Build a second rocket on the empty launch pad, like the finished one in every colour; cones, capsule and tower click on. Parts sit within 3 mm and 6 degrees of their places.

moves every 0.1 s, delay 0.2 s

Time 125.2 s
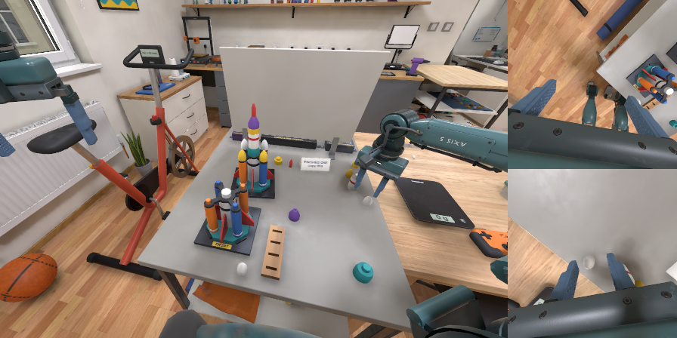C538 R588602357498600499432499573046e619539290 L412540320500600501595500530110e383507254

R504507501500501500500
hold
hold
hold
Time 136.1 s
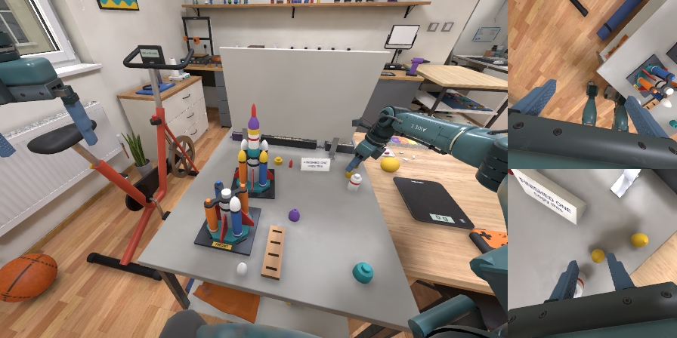C538 R592607393482596519576501565046e603542308 L412541320500600501595500530110e383507254

hold
R501511502500501499500
R502521504500502499500
R501524503
R500521501
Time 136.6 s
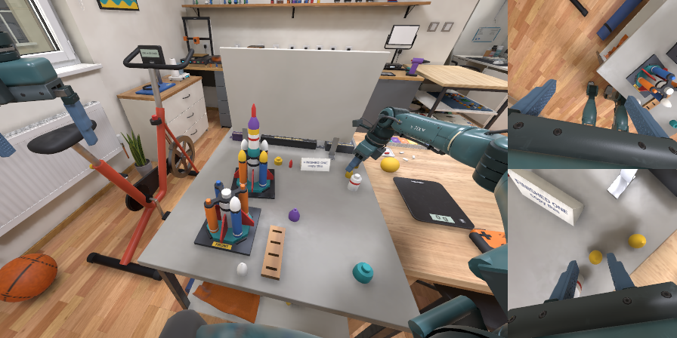C538 R592610394483597520577500564046e601544310 L412541321500600501595500530110e383507254

R500512500
hold
R500500500
R500500500500500500460
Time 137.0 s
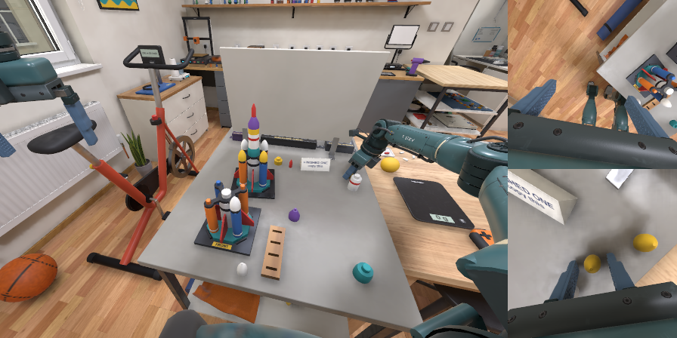C538 R592617395483597520577500564046e600547311 L412541320500600501595500530110e383507254

R500500500500500500460
R500500500500500500460
R500500500500500500465
hold
hold
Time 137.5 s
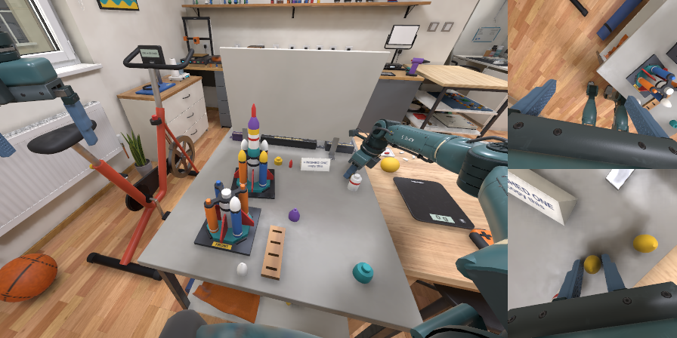C538 R592617395483597520577500564025e600547311 L412541320500600501595500530110e383507254

hold
hold
R499488499
R497474498
R488463494
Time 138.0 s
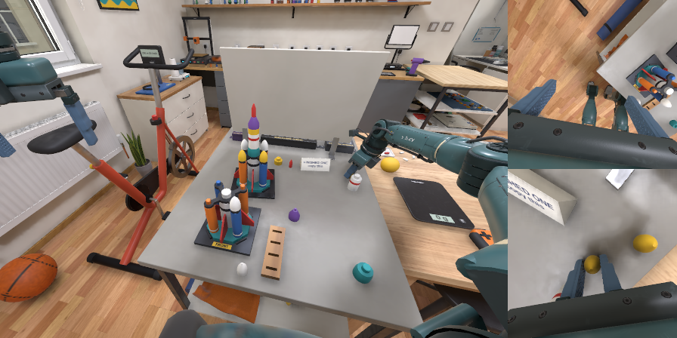C538 R592617394483597520577500564025e599547311 L412541320500600501595500530110e383507254

R477460488500499499500
R464466482
R455474478500499500500
R451479476500498501500e506489493
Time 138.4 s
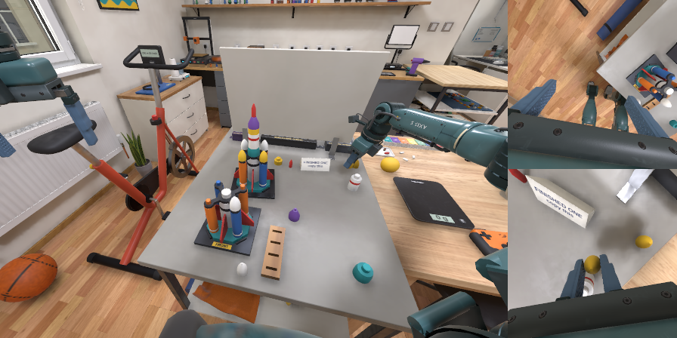C538 R582600390484597520577499564025e606539306 L412541321500600501595500530110e383507254

R450480475
R450482475499498500500
R449484476499498500500
R448484476500498500500
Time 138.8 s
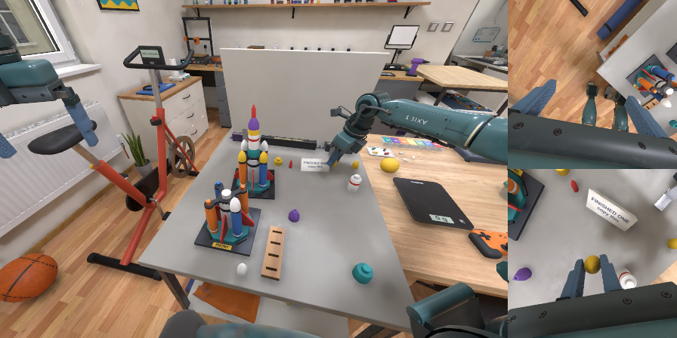C538 R563592380483596520575499566025e608537304 L412541321500600501595500530110e383507254

R449485475500498500500
R449488475e486492512
R448489475500498501500e481489515
R447491475
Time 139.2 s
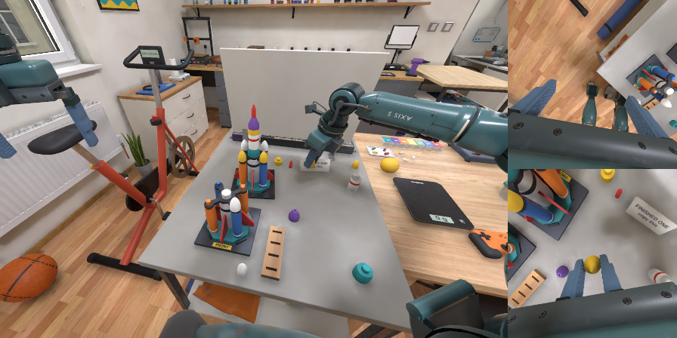C538 R540585369483597520574499568025e605534307 L412541321500600501595500530110e383507254

R448493475500498500500
R448494475
R448495475500498500500
R450495476
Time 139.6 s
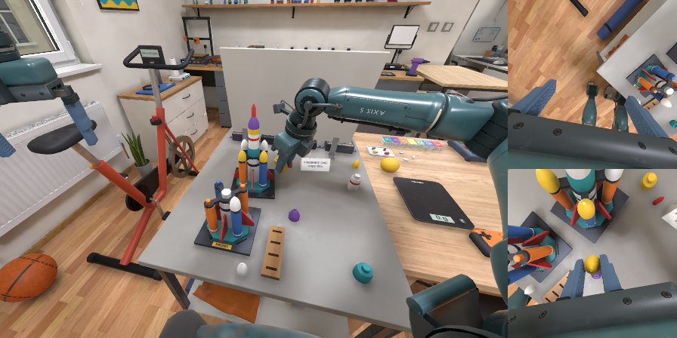C538 R517581358482596519572499570025e595530314 L412541320500600501595500530110e383507254

R455496478e466491514
R465499483500499500500
R477502489
R489503495500499501500
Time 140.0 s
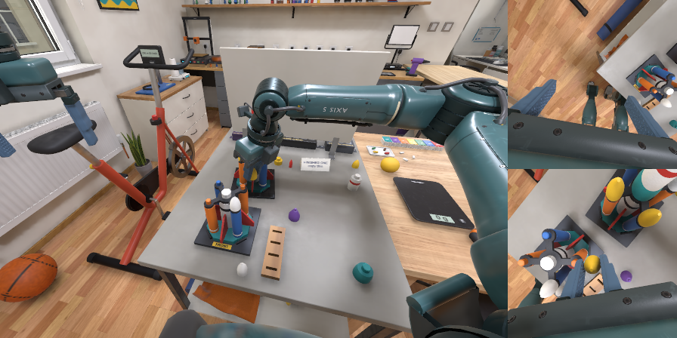C538 R494579347482597519570499571025e577526323 L412541321500600501595500530110e383507254

hold
R500500500
hold
R500500500
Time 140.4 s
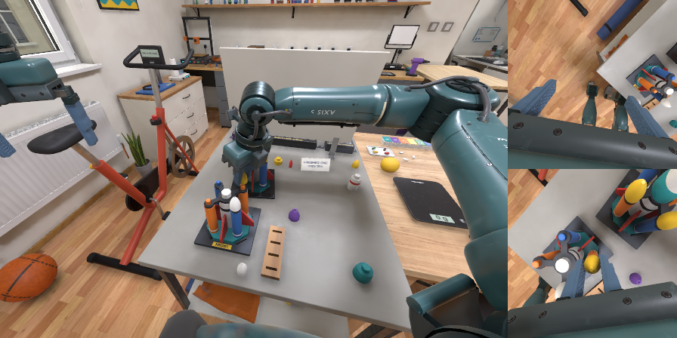C538 R491580346481596519570499572025e575526323 L412541320500600501595500530110e383507254

R500501498499500500500
R500502496
R500502495
R501502495499500501500
R501502497
